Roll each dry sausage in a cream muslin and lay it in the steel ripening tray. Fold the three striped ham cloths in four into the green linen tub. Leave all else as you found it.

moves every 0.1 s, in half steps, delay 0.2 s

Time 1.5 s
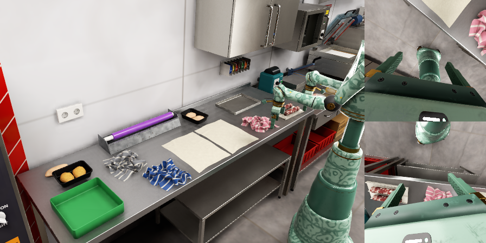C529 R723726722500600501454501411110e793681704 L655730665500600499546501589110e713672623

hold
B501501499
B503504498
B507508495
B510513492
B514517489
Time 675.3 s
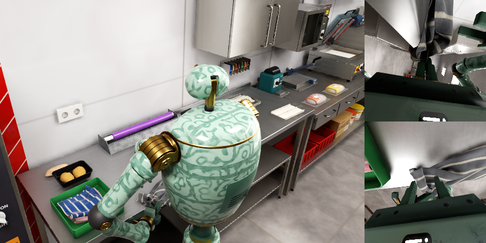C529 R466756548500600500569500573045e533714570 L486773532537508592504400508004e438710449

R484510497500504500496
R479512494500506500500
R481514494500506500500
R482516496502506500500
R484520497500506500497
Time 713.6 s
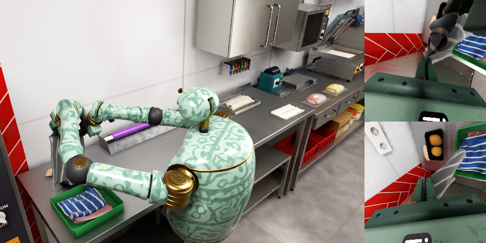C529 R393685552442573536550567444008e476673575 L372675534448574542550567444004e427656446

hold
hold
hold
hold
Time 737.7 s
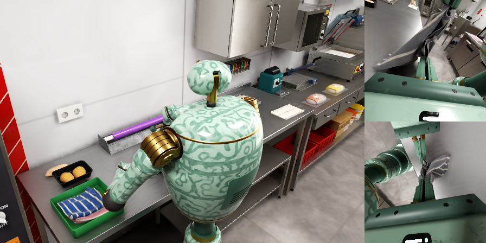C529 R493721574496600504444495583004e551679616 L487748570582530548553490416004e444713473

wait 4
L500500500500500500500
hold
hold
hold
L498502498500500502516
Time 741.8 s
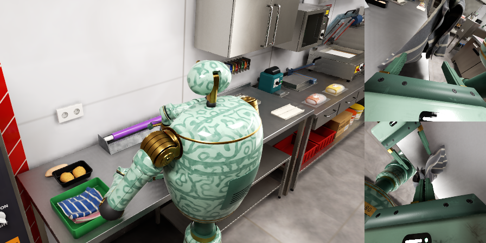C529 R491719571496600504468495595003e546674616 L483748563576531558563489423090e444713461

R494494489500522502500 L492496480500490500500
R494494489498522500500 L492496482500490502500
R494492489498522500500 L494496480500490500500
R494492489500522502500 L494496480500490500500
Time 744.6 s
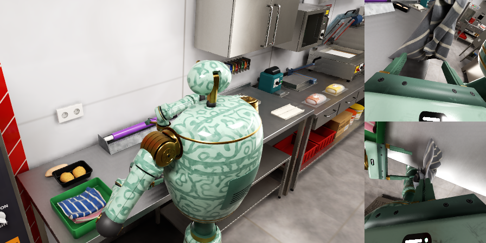C529 R486715562497600504521497598003e537666613 L477745550558532575581490442090e447708439

hold
hold
hold
hold
R502500500500496500500 L502498500500504500495
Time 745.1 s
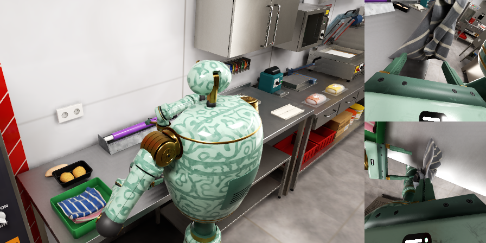C529 R486715562497600504521497598003e537666613 L477745550558532575581490442090e447708439

R502500500500490500500 L504494503500508500489
R502498500500486500500 L504492503500510502500
R502498500500484500500 L504492503500512502492
R502500500500482500500 L505492503500512500500
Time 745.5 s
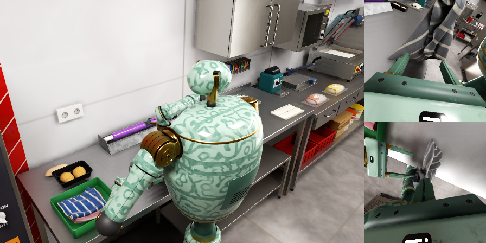C529 R486715562496600504517497598003e537666613 L478745550561532573578490439079e447708440

R500500500500480500500 L505490505500514500493
R500498500500480500500 L505490505498514502500
R502498500500480498500 L505492505498514502492
R502500500500478498500 L505492505500514500500
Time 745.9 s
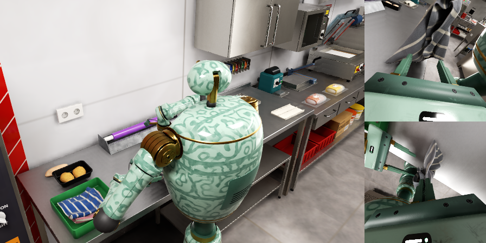C529 R487715563496600504503496600003e538667613 L478743551567533566572490432064e444708444

R502500500500478500500 L503490505500514500494
R502500500500482500500 L503490505500514500500
R502498500500484500500 L503492505500514500495
R500498500500484500500 L504494503500512500500
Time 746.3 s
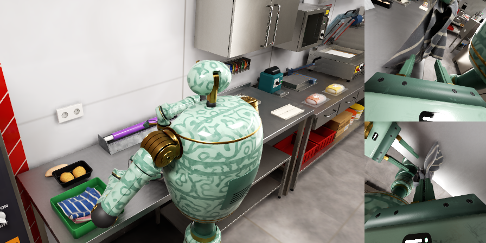C529 R487715563496600503488496599003e538669613 L479742552573534559565490425050e441707448

R500498500502486500500 L504494503500508502500
L504494501500506502500
R502500498
hold
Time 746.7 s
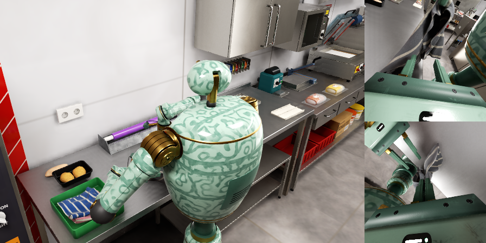C529 R487715563496600504478496597003e538669613 L480740553577534553560490420045e439707452

L500500500
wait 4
R500498500500498500500
hold
R500500500500496500500
R500502500500492498500 L502502500500502500500
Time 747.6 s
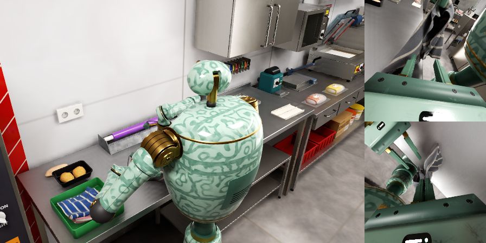C529 R487715563496600504478496597003e538669613 L480740553578534553559490420045e438707453

R500504500500488498500 L502504500
R500504500500484500500 L502506502500504500500
R502504500500482500500 L500506502500504500500
R502504500500482500500 L500504502500504500497
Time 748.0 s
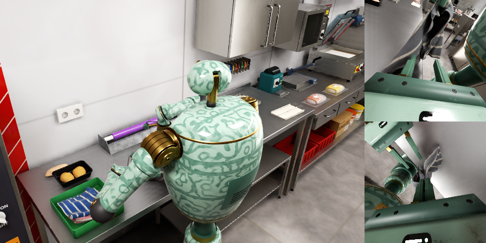C529 R487715563497600504474496596003e538670612 L480740553578534552558490419045e438707454

R502504500500482498500 L502504502500504500500
R500504500502480498500 L502506502500506500500
R500506500502480500500e501518494 L502506502
R500506502500480500500 L502504502500504500500
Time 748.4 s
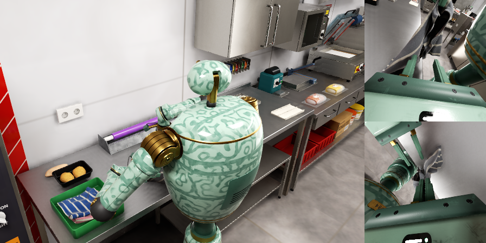C529 R487716563497600503460496592003e539672612 L480742554580534550556490417042e438707456

R502504502500480500500 L502506502498506500500
R502504500500480498500 L502506502
R500506500502480498500 L502506502500504500500
R500504500502480500500 L500504502500504500500
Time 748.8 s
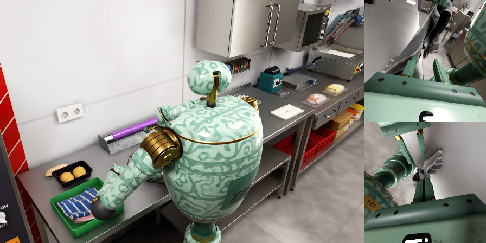C529 R487718564497600503447495585003e539675611 L480743554582534546552490415042e438707458

R500504500500482500500 L500504502500506500500
R502504500500484498500 L502504502
R500504500500484498500 L502504502500504500500
R500502500500486500500 L502504500
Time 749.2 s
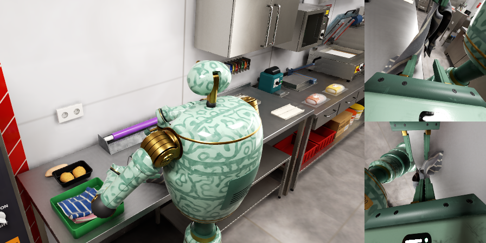C529 R487719564497600504436495577003e540677611 L480744555583534543549489414042e438708461

R500502500500490500500 L500502500500502500500
hold
hold
hold
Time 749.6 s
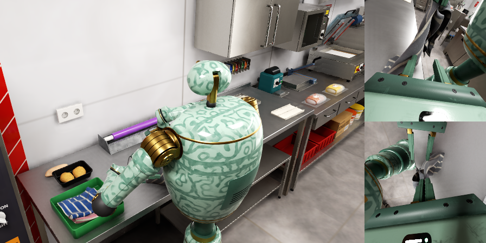C529 R487720564497600503429496570003e540678610 L481745555584534542548489413042e438708462

hold
hold
hold
hold
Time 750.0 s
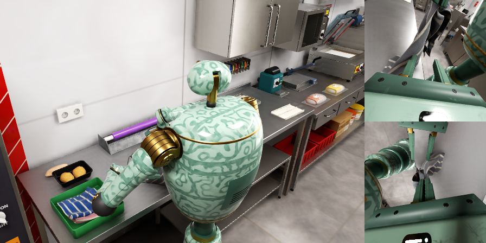C529 R487720564497600504429496570003e540678610 L481745555584534542547489413042e438708462

hold
L506500499500500500495
L512500501500500500491
L518500502
L518500502500500500497
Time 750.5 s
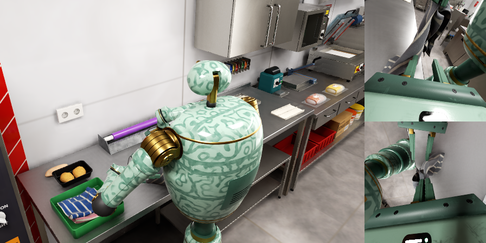C529 R487720564497600504429496570003e540678610 L481745555584534542548489413033e438708462

L518502504
L518502504
L520502504
L519502506
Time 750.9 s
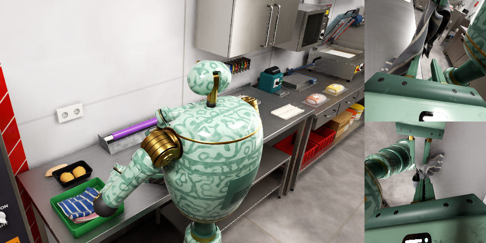C529 R487720564497600504429496570003e540678610 L485746556584534542548489413030e439709462

L519504506
L517504506
L517506508
L517506508
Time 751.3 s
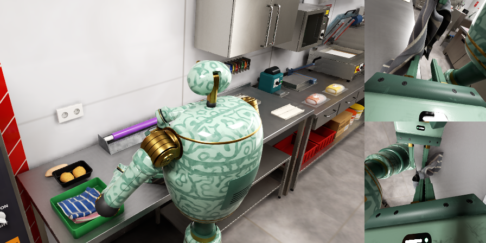C529 R487720564497600504429496570003e540678610 L488746557584534542548489413030e440710464

L517508508
L515508507
L513508507
L511506506
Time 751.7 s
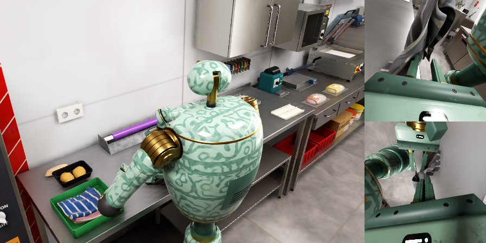C529 R487720564497600504429496570003e540678610 L492748559584534542548489413030e442711465

L507504504
hold
hold
hold
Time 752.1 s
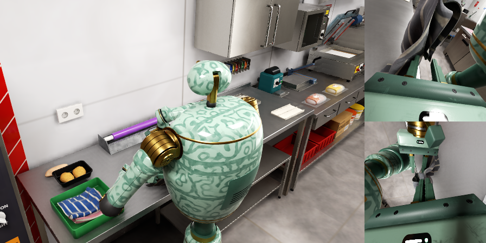C529 R487720564497600504429496570003e540678610 L494749560584534542548489413030e443712467

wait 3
L502496500
L504494501
L506494501
L506494499
hold
hold
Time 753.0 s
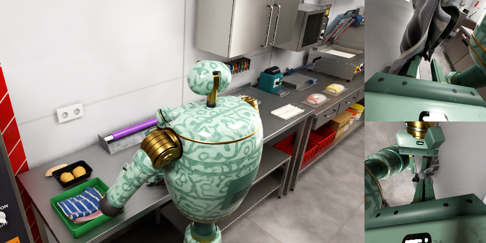C529 R487720564497600504429496570003e540678610 L494748560584534542548489413030e443712467

hold
L500498500500500500490
L500498500500500500490
hold
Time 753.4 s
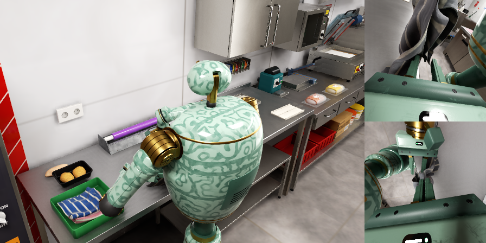C529 R487720564497600504429496570003e540678610 L495748560584534542548489413027e443712467

hold
L500500500500500500492
hold
L502500500
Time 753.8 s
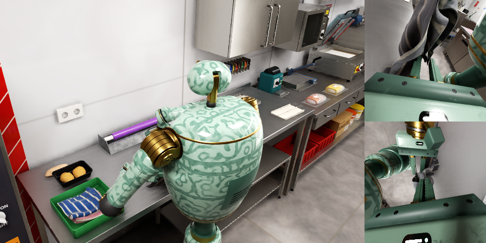C529 R487720564497600504429496570003e540678610 L495748560584534542548489413012e443712467

hold
L502500500500500500496
hold
hold
hold
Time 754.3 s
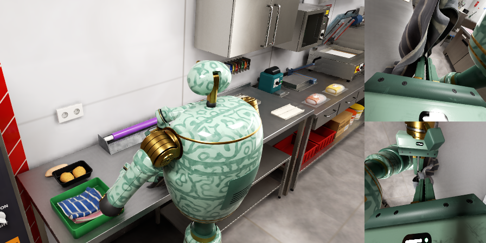C529 R487720564497600504429496570003e540678610 L495748560584534542548489413006e443712467

L500498498500500500495
hold
hold
L500500500
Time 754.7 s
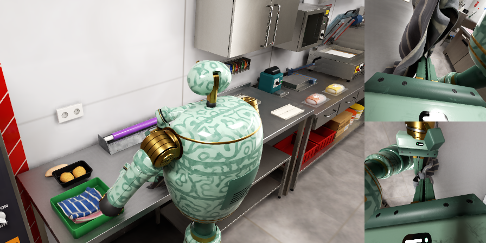C529 R487720564497600504429496570003e540678610 L495748560584534542548489413002e443712467

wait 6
R502498502500508500500 L498498500
R502496502500516502500 L495496497500498500500
R502496502500520502500 L493494496500496500500
R504496503500522502500 L493494496500494500500
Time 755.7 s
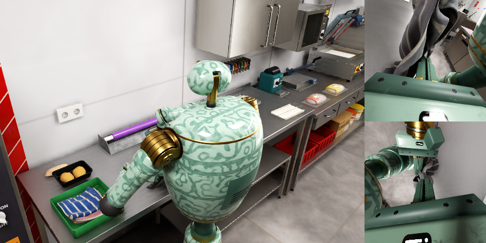C529 R487720564497600504430496571003e540678610 L495748560584534542548489413002e443712467

R504494503500524500500 L493494496500494500500
R504494503500526500500 L491492496498494500500
R501494504500526500500e502494502 L490492498498494498500
R501494504498528502500 L488492498500494498500
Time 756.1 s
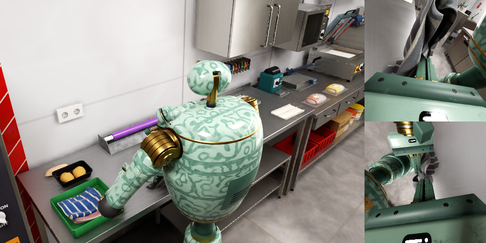C529 R487719565497600504440495580003e540676612 L493747560583534544550489414002e443712464

R503492505498530502500 L490490498500494500500
R503492505500530502500 L490490498498494500500
R503492507500530500500 L490488498498492500500
R501490506500532500500 L488488498500492500500
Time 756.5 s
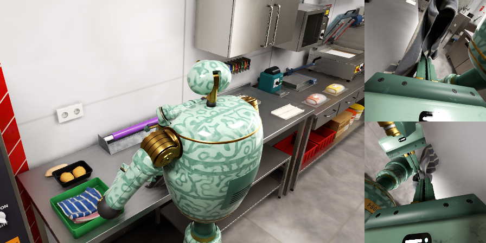C529 R488718566497600503460496591003e541674613 L490745559581534548554488417002e442711462

R501490506500534502500 L488486499500492500500
R501490506500534502500 L490486500498492498500
R503488507500534502500 L491486502498492500500
R503488507500534502500 L491486502498492500500e502502490
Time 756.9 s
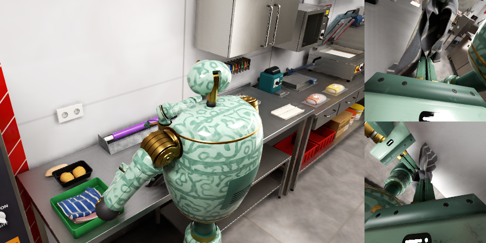C529 R488716567497600504482495598003e541670614 L488742559578534552558487420002e441710459

R500488508500534502500 L489484502496492499500
R501488506499534504500 L491484502495492497500
R500486508499534504500 L489484504494492499500
R500486508499534504500 L491482504492492498500
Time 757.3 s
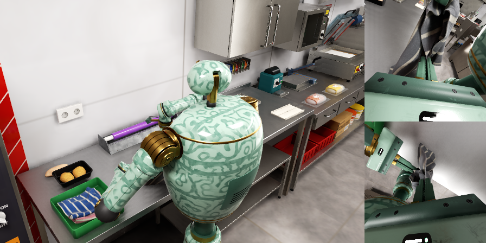C529 R488714568496600504504496600003e542666616 L486740559576534555562486423002e441710457

R500486510501534504500 L491482504491492496500
R500486510501534506500e505484505 L489482506491490496500
R498484510501534506500e505488505 L489482506492490498500
R498482510499532506500 L489480506492492498500
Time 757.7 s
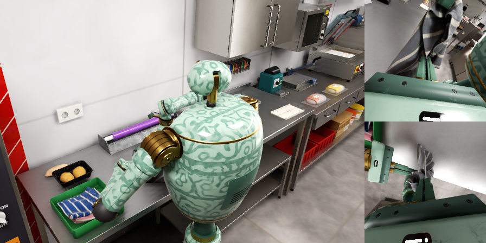C529 R488711570494600506531497595003e543662617 L484736560573536558567480428002e440708456

R498482510499532504500 L491478506493492496500
R498484510501532504500 L491478506493492496500
R498484510501532504500 L491478506492492498500
R498482510501530504500 L489480506492492498500
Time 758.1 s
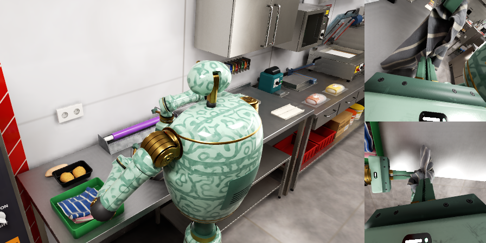C529 R487708572491599507550499586003e544658618 L482732561570538560570475433002e438707456

R498484510499528504500 L491480506492492498500
R498484512501528504500 L491480506492492498500
R498484510501528504500 L492480507493494496500
R498482510501526504500 L492480507495494497500
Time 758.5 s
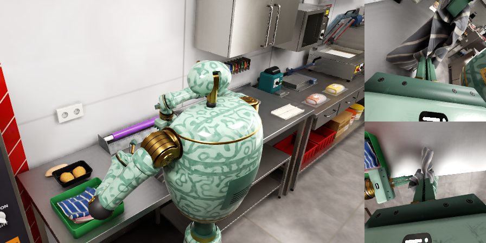C529 R487704575490599509570500571003e544653619 L479728563567540562574470440002e436705456

R498484510499524504500 L492482507494494499500
R498484510499522504500 L492482507494494499500
R498486508500522502500 L492484507494494499500
R499488506502518502500 L495486505494496499500
